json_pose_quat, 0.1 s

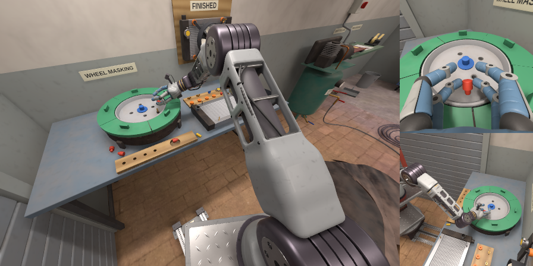R 980 347 146, -1 91 -42, 100 0 -1, 34, tips 18 -25 147, 18 25 147, -18 19 148, -18 -16 147. Base. Camera 303 181 551, 69 -8 -72, -11 -99 0
{"arm": {"position": [0.980, 0.347, 0.146], "rotation": [0.383, -0.596, -0.596, -0.377], "gripper": 0.034, "thumb": [0.018, -0.025, 0.147], "index": [0.018, 0.025, 0.147], "middle": [-0.018, 0.019, 0.148], "ring": [-0.018, -0.016, 0.147]}, "base": [0.000, 0.000, 0.000]}

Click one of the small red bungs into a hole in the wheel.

{"arm": {"position": [0.980, 0.347, 0.141], "rotation": [0.392, -0.586, -0.598, -0.381], "middle": [-0.018, 0.017, 0.147], "ring": [-0.018, -0.013, 0.146]}}
